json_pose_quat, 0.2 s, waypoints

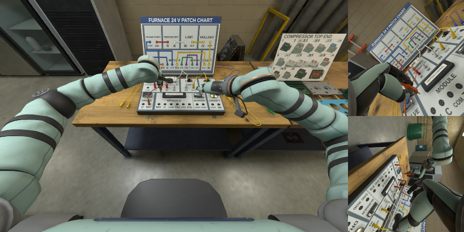R 484 -148 240, 65 -19 -73, 28 96 1, 36, tips 13 6 95, 13 73 95, 5 36 63. L 601 69 176, 12 -3 -99, -99 3 -12, 5, tips 11 -28 104, 19 -44 105, 6 -47 105. Base. Head 0 49. Camera 120 -1 571, 58 0 -81, 0 -100 0
{"right": {"position": [0.484, -0.148, 0.240], "rotation": [0.362, 0.135, 0.921, -0.048], "gripper": 0.036, "thumb": [0.013, 0.006, 0.095], "index": [0.013, 0.073, 0.095], "middle": [0.005, 0.036, 0.063]}, "left": {"position": [0.601, 0.069, 0.176], "rotation": [0.032, -0.694, 0.717, -0.055], "gripper": 0.005, "thumb": [0.011, -0.028, 0.104], "index": [0.019, -0.044, 0.105], "middle": [0.006, -0.047, 0.105]}, "base": [0.000, 0.000, 0.000], "head": [0.000, 0.851]}

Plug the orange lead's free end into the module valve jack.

{"right": {"position": [0.488, -0.153, 0.237], "rotation": [0.333, 0.206, 0.918, -0.067], "gripper": 0.035, "middle": [0.005, 0.037, 0.062]}, "left": {"position": [0.590, 0.091, 0.157], "rotation": [0.050, -0.705, 0.706, -0.047], "gripper": 0.000, "thumb": [0.013, -0.040, 0.100], "index": [0.019, -0.039, 0.103], "middle": [0.005, -0.039, 0.101]}, "head": [0.001, 0.849]}
